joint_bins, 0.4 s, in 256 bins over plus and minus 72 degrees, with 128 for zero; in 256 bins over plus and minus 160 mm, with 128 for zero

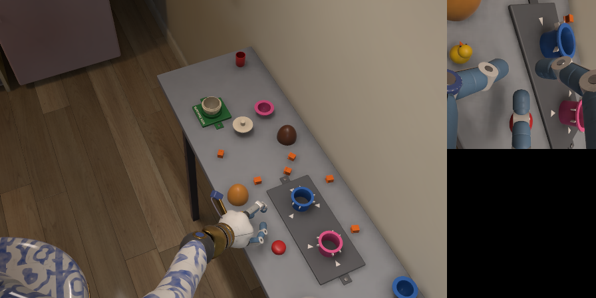R joints 39 71 57 111 10 -24 -13, 653 150 59, 69 46 -56, 71 -58 40, 30, tips 0 -23 147, 20 12 147, -20 11 146. Torso joints 542. Base. Camera 429 -417 1181, 14 57 -81, 97 -23 0

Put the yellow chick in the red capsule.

129 127 129 132 129 124 129 53 128 128 128 128 128 128 128 128 128 128 128 128 128
